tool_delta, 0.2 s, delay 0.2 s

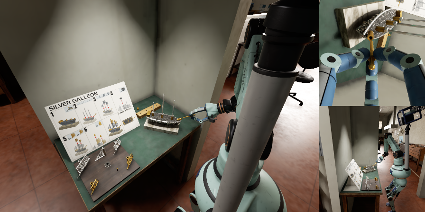R 221 576 693, -83 52 20, -31 -73 61, 7, tips 0 -12 146, 10 5 146, -10 5 146. Base. Camera 705, 3 60 80, 100 -5 0

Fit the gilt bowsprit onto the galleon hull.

R500497510500500500493t500506497i490495494m510495495 B500500500
